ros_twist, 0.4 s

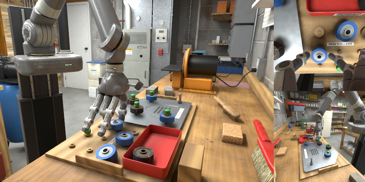R 555 118 952, 0 0 -100, 43 -90 0, 60, tips 0 -43 176, 30 125 157, 0 40 178, -30 124 157. Camera 1115 -222 1234, -76 59 -26, 61 79 1

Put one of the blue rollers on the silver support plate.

twist: {linear: {x: -0.002, y: -0.001, z: -0.007}, angular: {x: 0.00, y: 0.00, z: 0.00}}
gripper: {position: 0.037}
thumb: {thumb_x: 0.000, thumb_y: 0.003, thumb_z: 0.000}
index: {index_x: 0.000, index_y: 0.000, index_z: 0.000}
middle: {middle_x: 0.000, middle_y: -0.012, middle_z: -0.002}
ring: {ring_x: 0.000, ring_y: 0.000, ring_z: 0.000}
